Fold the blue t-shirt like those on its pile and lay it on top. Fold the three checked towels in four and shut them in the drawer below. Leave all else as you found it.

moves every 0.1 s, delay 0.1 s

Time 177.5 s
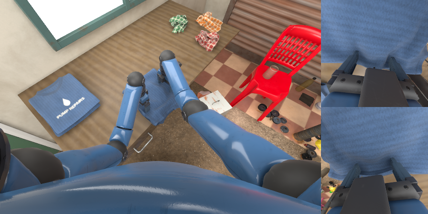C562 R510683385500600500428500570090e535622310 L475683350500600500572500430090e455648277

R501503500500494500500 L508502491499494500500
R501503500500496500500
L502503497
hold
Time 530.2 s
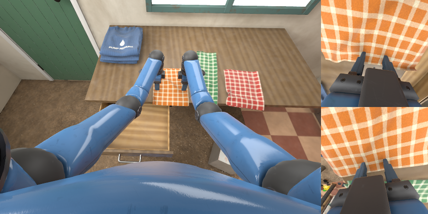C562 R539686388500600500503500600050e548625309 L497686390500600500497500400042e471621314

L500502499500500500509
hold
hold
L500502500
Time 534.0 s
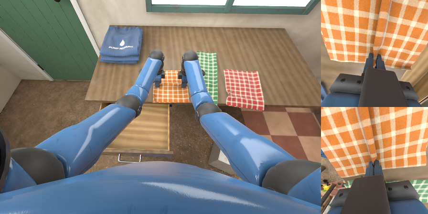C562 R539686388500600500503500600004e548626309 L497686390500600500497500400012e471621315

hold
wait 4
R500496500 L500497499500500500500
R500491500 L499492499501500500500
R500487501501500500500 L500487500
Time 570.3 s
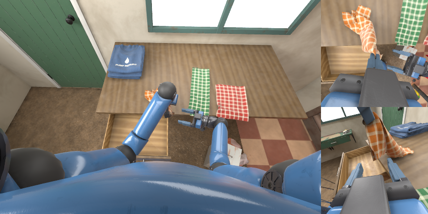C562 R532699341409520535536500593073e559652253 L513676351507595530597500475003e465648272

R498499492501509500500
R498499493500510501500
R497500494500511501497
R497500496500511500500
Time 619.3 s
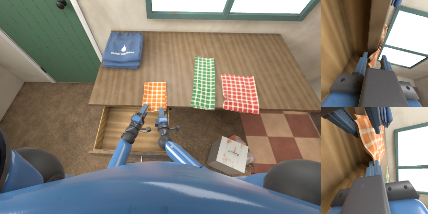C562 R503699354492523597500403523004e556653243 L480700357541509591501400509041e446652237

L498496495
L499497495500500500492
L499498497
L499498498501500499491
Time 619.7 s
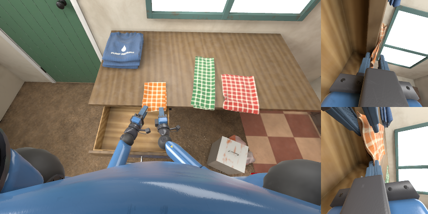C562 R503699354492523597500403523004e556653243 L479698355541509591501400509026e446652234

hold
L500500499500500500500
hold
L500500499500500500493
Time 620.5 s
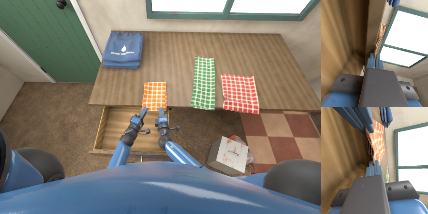C562 R503699354492523597500403523004e556653243 L479698354541508591500400509005e446651234

hold
L500501500500500500495
L499502500
hold
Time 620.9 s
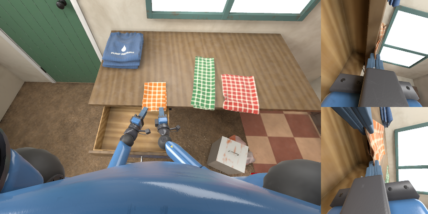C562 R503699354492523597500403523004e556653243 L479699354541508591500400509008e446651234

L500500500
hold
hold
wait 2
R501496499498500500500 L501496499496501500500
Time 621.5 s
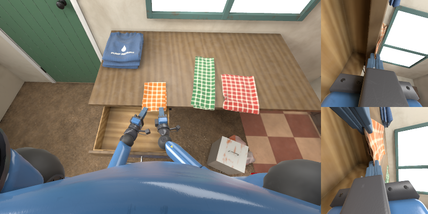C562 R503699354492523597500403523004e556653243 L479699354541508591500400509004e446651234

R501492498496500500500 L501492498493500500500
R501490498495500500500 L501491497492500501500
R500490497495500500500 L501490497491500501500
R500490498495500500500 L500490498491500500500
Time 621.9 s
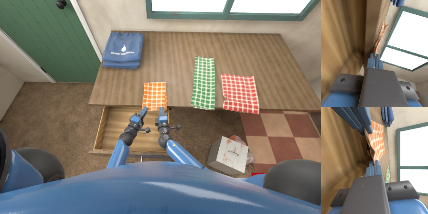C562 R503695353492530595501405530004e558653241 L480695354541519589501402521004e445651229

R500491498495500500500 L500490499492500500500
R501491498495500500500 L500490499492500500500
R501491498495500501500 L500491498491500500500
R500490498495500501500 L501491497491500500500
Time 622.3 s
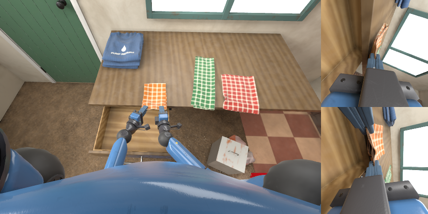C562 R503691352491537593501407537004e560653239 L480691353542530586501405533004e445650226

R500488499494500500500 L500489498490500501500
R501486499492500500500 L500487498489500501500
R500484499492501500500 L499485499489499500500
R500483499492501500500 L499484499491499500500
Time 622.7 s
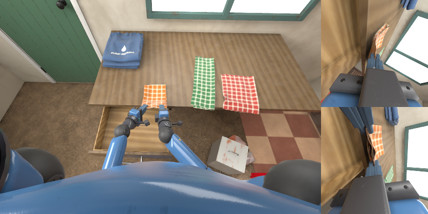C562 R503685352492547588502412547004e560653239 L480685352541543580502411546004e445650226

R500482499492500500500 L499483499491500500500
R500482498492500500500 L500482498491500500500
R500482498491500500500 L500482498491500500500
R500482499491500500500 L500482498491500501500
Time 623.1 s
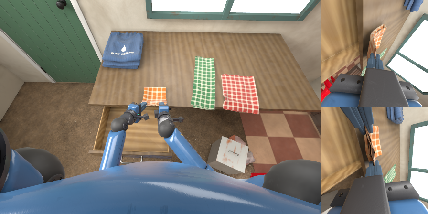C562 R503677351492557581502418558004e558653241 L480677351540553574502418558004e445650228

R500481499491500501500 L500481499491500501500
R500480498490500501500 L501481499491500500500
R500480498490500500500 L501480499490501500500
R500479499491500500500 L500479499490501500500
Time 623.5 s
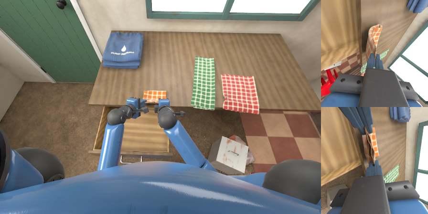C562 R503669350491568572502427569004e554653246 L480669351540563566503427568004e446652235

R499477499491500500500 L500477498490500500500
R500475499490500500500 L500475498491500500500
R500473499490500500500 L500474499491500501500
R500473499491500500500 L500474499490500501500
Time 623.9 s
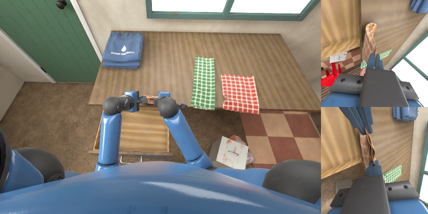C562 R503658349490578562502438578004e548652255 L480658350540572557503437578004e448653246

R500475499491501500500 L500475499490500500500
R500479499490501500500 L500479499491500500500
R500485499491500500500 L500484499491500500500
R500492500491500501500 L500491499491500500500
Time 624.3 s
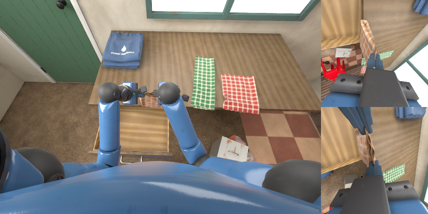C562 R503649349490585551503449586004e542649266 L479649349539579546503449586004e449652260

R501500500492500501500 L500500500492500501500
R500508501494500500500 L501509501493500501500
R500516501494500500500 L501516501494500500500
R500520502494500500500 L500520501495500500500
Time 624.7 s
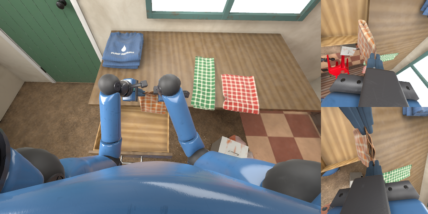C562 R503652349490590542503458591004e541648270 L480652350539584537503458591004e450651265

R500522502495500500500 L499522502495500500500
R500523502495500500500 L500523503495500500500
R500521502496500500500 L500521502495500500500
R501518502497500500500 L500518502496500500500
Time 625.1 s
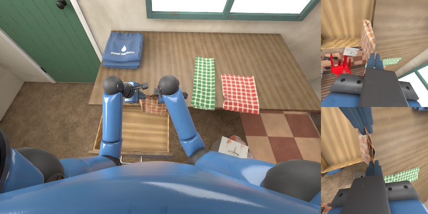C562 R503662350490593535503465594004e542648269 L480662351539587531503465594004e450651264

R501516503497500501500 L500516503
R500515503 L501515502498500500500
R500515502498500500500 L500515502
R500514502 L500514503498500500500
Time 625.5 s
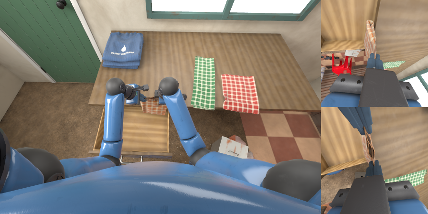C562 R503669352489594532503469595004e543648269 L480669352539588528503468595004e449652264

R500513503498500500500 L500513503498500500500
R500512503 L500512503
R500511502499500500500 L500511502498500501500
R500511502498500500500 L500510502
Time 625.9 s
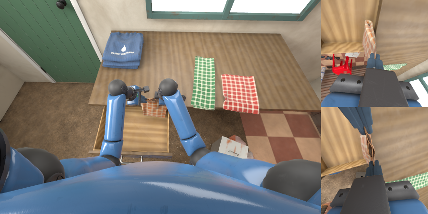C562 R503675353489595530503471596004e543648269 L480674353538589526503471596004e449652264

R501509502 L500510502499500500500
R500508502499500500500 L500509502499500500500
R500507501 L500506501499500500500
L500502501
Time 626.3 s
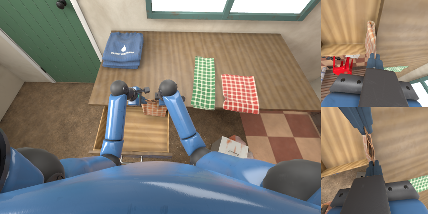C562 R503678354489595528503472596004e543648269 L480678354538589524503472596004e449651264

hold
R500499500
hold
hold
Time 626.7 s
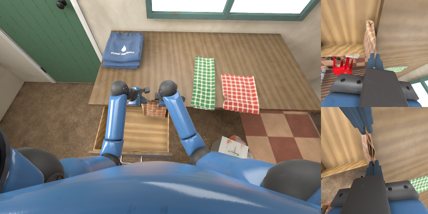C562 R503679354489595528503472596004e543648270 L480678354538589524503472596004e449651265

hold
hold
hold
hold
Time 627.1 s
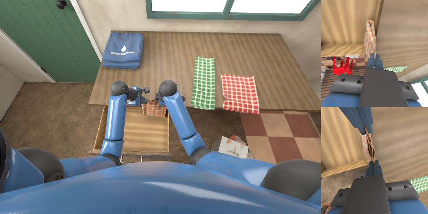C562 R503679354489595528503472596004e543648270 L480678354538589524503472596004e449651265

hold
hold
hold
hold
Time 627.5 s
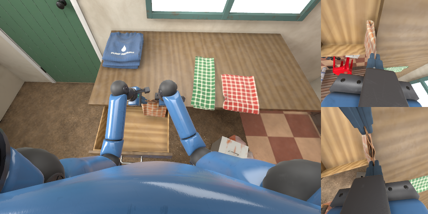C562 R503679354489595528503472596004e543648270 L480678354538589524503472596004e449651265

hold
hold
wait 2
R500504499 L500505499
R500509498 L500509498
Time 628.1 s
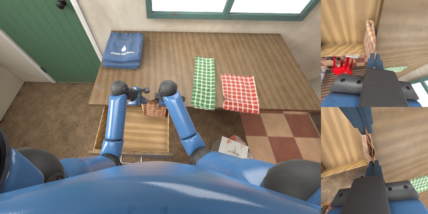C562 R503679354489595528503472596004e543648269 L480679354538589525503472596004e449651264

R500510497 L500510496
R500509495 L500509495
R500508492 L500508493
R500508489 L500507489
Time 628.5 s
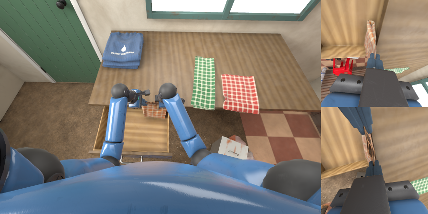C562 R503683352489595528503472596004e544649266 L480683353538589524503472596004e449652261

R499507486 L500507486
R499507484 L499507484
R500508483499500500500 L499508483499500500500
R500509484 L500509484
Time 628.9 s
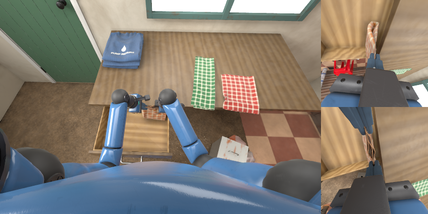C562 R503687346489595528503472596004e546651261 L479686347538589524503472596004e448653254

R499510485498500500500 L500511484499500500500
R499512484 L499512484498500500500
R500513483498500500500 L499512484498500500500
R500513484 L500513484498500500500
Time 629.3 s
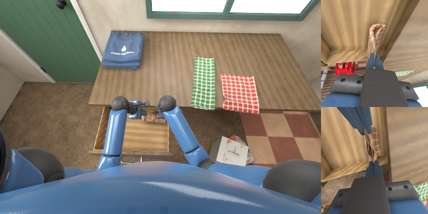C562 R503691339489596526503474597004e549652255 L479691339538590523503474597004e448653247

R499513484498500501500 L500514484498500500500
R499514484 L499514484498500500500
R500515484498500500500 L499515484498500500500
R500516484497500500500 L499515484498500500500
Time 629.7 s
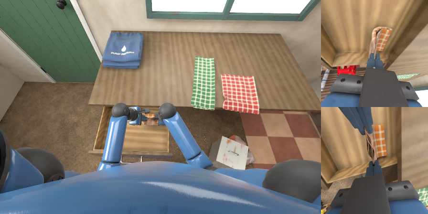C562 R502698332489596524504476597004e551652251 L479698333538590520503477597004e447652241

R499516484 L500516484498500500500
R499515485498500500500 L500516485498500500500
R500515486497500500500 L499516485497500500500
R500515486497500500500 L499515486497500500500
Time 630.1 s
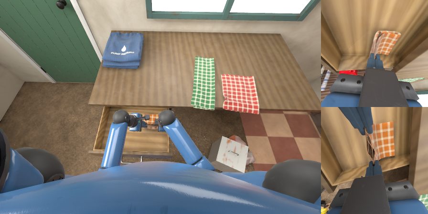C562 R502705325489597520504480598004e554653247 L479705326538591518503480598004e446652236

R500516486497500500500 L500515486497500500500
R500515487497500500500 L500514487497500500500
R499514487497500500500 L499514487497500500500
R499514488497500500500 L499514488497500500500
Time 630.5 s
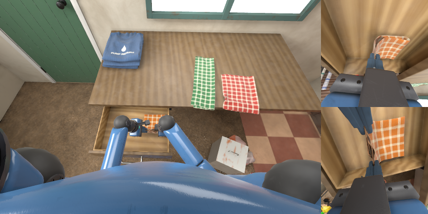C562 R502712319489598516504484599004e555653245 L478711320538591514503484599004e446651232

R500513489497500501500 L500514489497500500500
R500513489497500501500 L500513490497500501500
R500512490498500500500 L500512490497500501500
R500511491497500500500 L500511491497500500500
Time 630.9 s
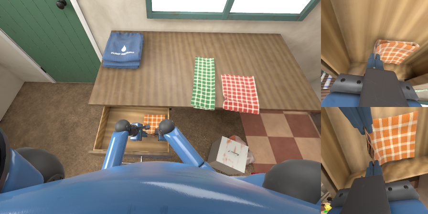C562 R502717315488599512504488599004e556653243 L478717315538592510503488599004e445651231

R500510492497500500500 L500510492
R499510493498500500500 L499510492498500500500
R499509493498500500500 L500509493497500500500
R500507495498500500500 L500507495
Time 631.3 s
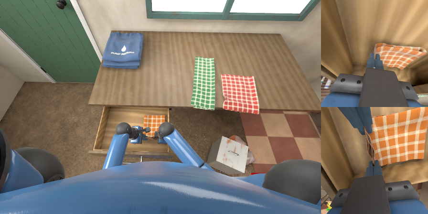C562 R502722311488599509504492600004e556653243 L478722311538592507503491600004e445651230

R500504497 L500504497
R500501499499500500500 L500502498499500500500
hold
hold
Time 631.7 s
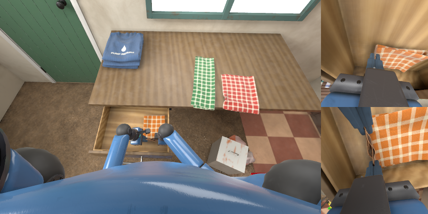C562 R502724310488599507504493600004e556653243 L478724310538592505503493600004e445651230

R500500500500500500510 L500499500500500500510
R500499499499500500508 L500498500499500500508
L500498499
R500498499499500500507 L500499499499500500514
